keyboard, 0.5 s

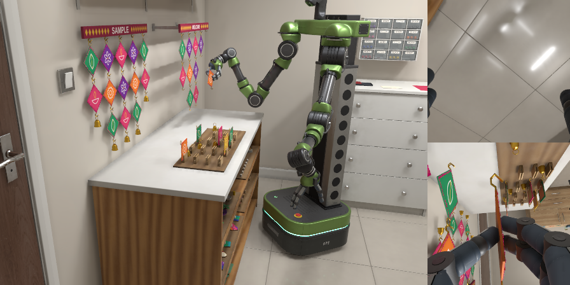R -6 364 2327, -19 57 -80, 97 0 -23, 0, tips 0 -6 145, 12 8 146, -12 7 147. L 431 789 1493, 0 100 0, 93 0 37, 126, tips 0 75 145, 12 -74 147, -12 -74 147. Base. Camera 1423, 0 32 95, 100 -1 0

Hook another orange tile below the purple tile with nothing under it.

R> d10 r24 w114 k10 j3
